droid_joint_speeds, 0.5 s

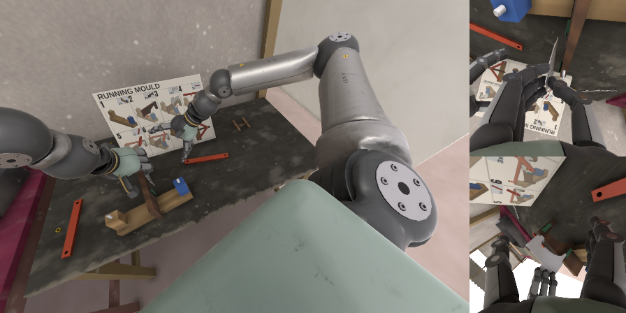R joints 107 55 -115 116 -33 0 -66, 585 -113 146, 40 57 -72, -65 -38 -66, 126, tips 0 -76 145, 23 74 147, 0 74 147, -23 74 147. L joints 117 25 -108 122 -60 -11 88, 521 7 173, 43 -25 -87, 20 96 -18, 0, tips 0 7 144, 23 -6 146, 0 -6 146, -23 -6 146. Torso joints 688. Base. Camera 113 -48 588, 48 -39 -79, -63 -78 0

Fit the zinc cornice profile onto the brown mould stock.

[0.00, -0.01, 0.00, 0.02, 0.00, -0.05, -0.05, 0.00, 0.000, 0.000, 0.000, 0.000, 0.000, 0.000, 0.000, 0.000, 0.000, 0.000, 0.000, 0.000, 0.01, -0.02, 0.00, 0.01, -0.03, -0.01, 0.03, 1.00, 0.000, 0.000, 0.000, 0.000, 0.000, 0.000, 0.000, 0.000, 0.000, 0.000, 0.000, 0.000, 0.000, 0.000, 0.000, 0.000]
